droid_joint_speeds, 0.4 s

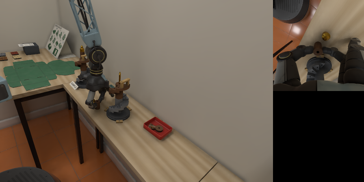R joints 25 36 -1 129 3 15 -43, 497 -218 28, 0 0 -100, 97 23 0, 22, tips 0 -26 158, 30 108 170, 0 20 160, -30 113 166. Torso joints 523. Camera -22 -760 550, 74 44 -50, 55 -83 9

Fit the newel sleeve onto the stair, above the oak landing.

[-0.02, -0.30, -0.03, 0.02, -0.02, 0.28, 0.03, 0.95, 0.000, 0.000, 0.000, 0.000, -0.002, 0.002, 0.000, 0.000, 0.000, 0.000, -0.023, 0.014, 0.000]
